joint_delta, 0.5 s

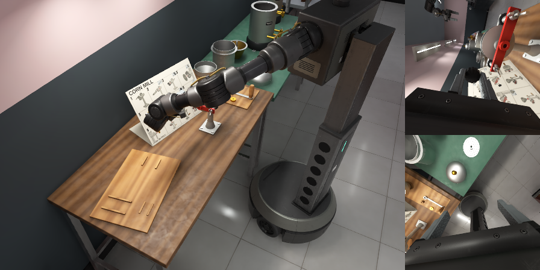R joints 138 45 -120 131 -73 28 -163, 400 -299 442, 0 0 -100, -42 -91 0, 110. L joints 48 77 -80 57 -37 94 108, 419 550 287, 29 -96 -8, 4 9 -99, 32. Torso joints 855. Base. Camera -461 1299 1155, 51 -51 -69, -71 -70 -1

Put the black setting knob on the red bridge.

R500500500500500500499500 L388476485459444585489490
